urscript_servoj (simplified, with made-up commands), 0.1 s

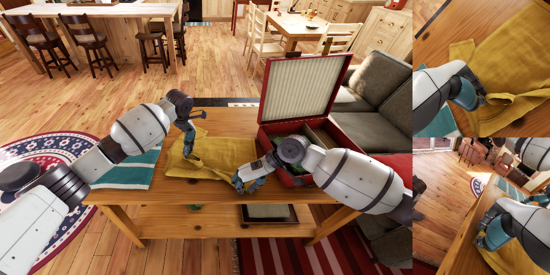R joints 57 54 -53 112 85 -63 -48, 549 -162 805, 0 0 -100, 2 100 0, 17, tips 22 39 153, 30 77 155, 6 77 155. L joints 74 25 -55 84 52 -98 36, 720 85 828, -56 9 -82, -81 12 57, 0, tips 20 -49 152, 30 -66 155, 6 -67 153. Torso joints 483. Base. Head 0 45. Camera 195 0 1449, 71 0 -71, 0 -100 0
right: servoj([0.9899, 0.9450, -0.9288, 1.9512, 1.4805, -1.0963, -0.8340])
right: rq_move(219)
right: set_thumb([0.022, 0.039, 0.153])
right: set_index([0.030, 0.077, 0.155])
right: set_middle([0.006, 0.077, 0.155])
left: servoj([1.2916, 0.4385, -0.9660, 1.4578, 0.9042, -1.7017, 0.6237])
left: rq_move(255)
left: set_thumb([0.020, -0.049, 0.152])
left: set_index([0.030, -0.066, 0.155])
left: set_middle([0.006, -0.067, 0.153])
set_torso([0.483])
set_base([0.000, 0.000, 0.0000])
set_head([-0.0017, 0.7854])

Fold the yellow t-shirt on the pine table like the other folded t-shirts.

right: rq_move(218)
right: set_thumb([0.022, 0.040, 0.153])
right: set_middle([0.006, 0.077, 0.154])
left: servoj([1.2924, 0.4389, -0.9658, 1.4593, 0.9014, -1.6995, 0.6241])
left: rq_move(184)
left: set_thumb([0.022, -0.029, 0.153])
left: set_index([0.030, -0.088, 0.155])
left: set_middle([0.006, -0.085, 0.154])
set_base([0.000, 0.000, 0.0001])
